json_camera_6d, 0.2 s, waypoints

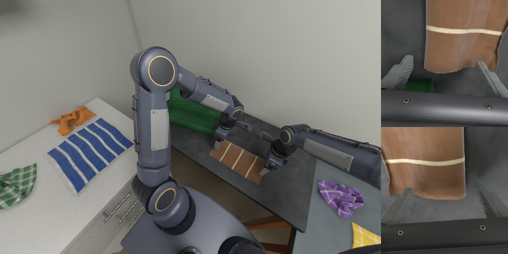R 332 163 614, 0 61 79, 58 -64 50, 88. L 154 64 690, 0 62 78, -56 64 -52, 88. Base. Camera 629, 0 -61 -79
{"right": {"position": [0.332, 0.163, 0.614], "rotation": [-0.817, -0.457, 0.353, 0.577, -0.643, 0.503], "gripper": 0.088}, "left": {"position": [0.154, 0.064, 0.690], "rotation": [0.826, 0.443, -0.349, -0.564, 0.645, -0.516], "gripper": 0.088}, "base": [0.000, 0.000, 0.000]}

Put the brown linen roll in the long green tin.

{"right": {"position": [0.334, 0.175, 0.632], "rotation": [-0.821, -0.449, 0.352, 0.570, -0.643, 0.512], "gripper": 0.088}, "left": {"position": [0.154, 0.078, 0.708], "rotation": [0.826, 0.443, -0.349, -0.564, 0.645, -0.516], "gripper": 0.088}, "base": [0.000, 0.000, 0.000]}
